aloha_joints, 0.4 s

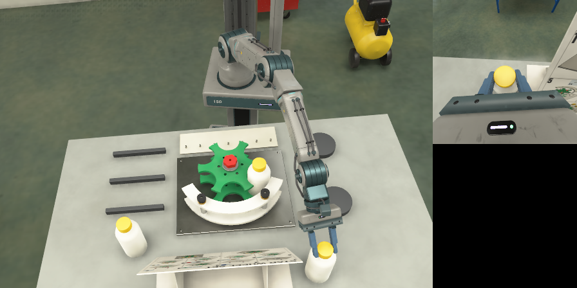R joints -30 60 -13 48 13 27 -1, 838 340 155, 67 24 -71, 34 -94 0, 44. Torso joints 549. Base. Camera 1331 177 1259, -60 -14 -79, -14 99 -7
[-0.519, 1.053, -0.234, 0.843, 0.222, 0.480, -0.013, 0.40, 0.549, 0.000, 0.000, 0.000]

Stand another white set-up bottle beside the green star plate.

[-0.516, 0.996, -0.246, 0.778, 0.209, 0.600, 0.003, 0.31, 0.549, 0.000, 0.000, 0.000]
